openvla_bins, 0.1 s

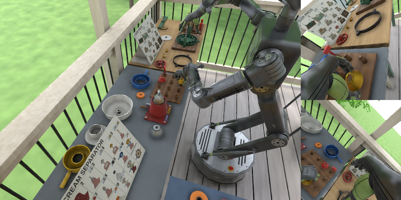R 258 -453 1230, 2 70 71, -99 -9 11, 96, tips 15 -12 123, 21 106 124, 4 106 125, -13 107 122, -28 104 102. L 231 -141 1396, 1 68 73, 43 65 -62, 55, tips 15 -12 124, 24 -82 125, 6 -81 126, -10 -40 65, -22 -39 59. Base. Camera 964, -1 -69 -72

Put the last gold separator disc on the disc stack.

128 128 128 128 128 128 255 128 128 128 128 128 128 128 128 128 128 128 128 128 128 128 124 121 115 128 126 125 140 128 128 128 128 128 128 128 128 128 128 128 128 128 128 128 128 128 128
